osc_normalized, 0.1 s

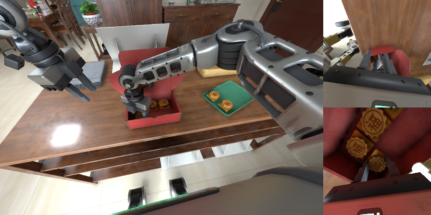R 420 23 30, 0 0 -100, -61 -79 0, 48. L 421 168 197, 8 -18 -98, 92 -36 14, 34. Base. Head -12 50. Camera 115 -15 439, 63 -13 -77, -20 -98 0

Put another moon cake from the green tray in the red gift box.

[0.000, 0.001, -0.002, 0.001, 0.001, -0.007, 0.24, 0.000, 0.000, 0.000, 0.000, 0.000, 0.000, 0.38, 0.000, 0.000, 0.000, 0.000, 0.000]
